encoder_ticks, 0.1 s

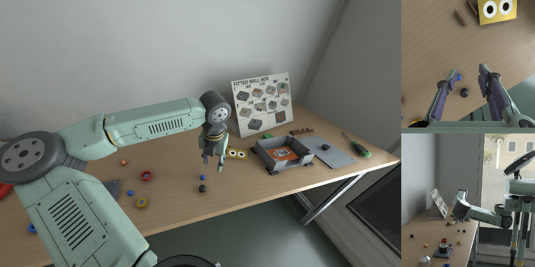R joints -44 107 71 127 71 89 -49, 572 -165 79, 10 -8 -99, -61 -79 0, 45. Torso joints 597. Base. Head -16 37. Camera 239 -23 491, 77 -21 -61, -27 -96 0
1552,3267,2858,3491,2852,3061,1490,45,597,0,0,2048,1870,2473

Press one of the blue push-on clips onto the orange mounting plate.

1512,3257,2879,3486,2823,3098,1477,46,597,0,0,2048,1871,2473
